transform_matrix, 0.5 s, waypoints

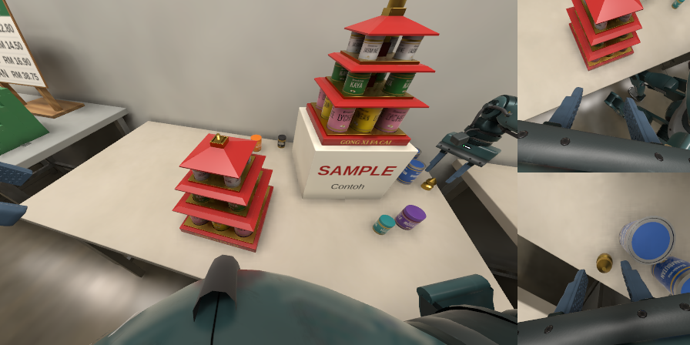R 405 -665 808, -4 13 -99, 94 33 0, 49. L 275 232 1056, 25 -43 -87, -87 -50 0, 60. Base. Head -10 44. Camera 110 -14 1201, 71 -12 -69, -17 -99 0
right matrix: -0.331 0.943 -0.044 0.405 0.934 0.334 0.128 -0.665 0.135 0.001 -0.991 0.808; gripper: 0.049
left matrix: 0.433 -0.866 0.250 0.275 -0.752 -0.500 -0.429 0.232 0.497 -0.003 -0.868 1.056; gripper: 0.060
base: 0.000 0.000 0.000
head: -0.173 0.767

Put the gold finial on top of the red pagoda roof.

right matrix: -0.331 0.943 -0.044 0.405 0.934 0.334 0.128 -0.665 0.136 0.002 -0.991 0.765
